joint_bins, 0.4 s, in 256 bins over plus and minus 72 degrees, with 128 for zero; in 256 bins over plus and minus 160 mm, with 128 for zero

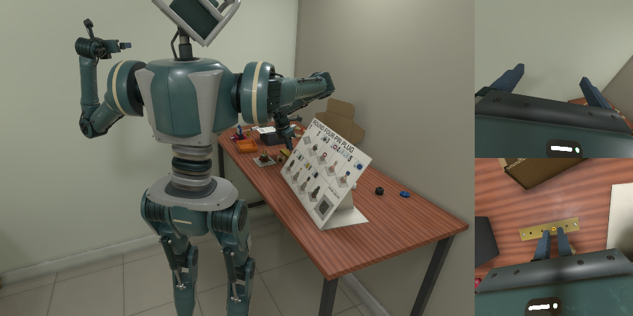R joints 85 33 -121 80 -110 62 113, 543 -269 64, 20 -27 -94, -81 -59 -1, 15. L joints 18 49 61 142 -119 97 16, 328 457 560, 98 19 -7, 19 -98 2, 110. Torso joints 481. Base. Camera -773 -374 674, 86 25 -46, 26 -96 -3

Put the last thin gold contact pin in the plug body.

123 125 128 122 128 125 126 34 128 128 128 128 128 128 128 255 128 128 128 128
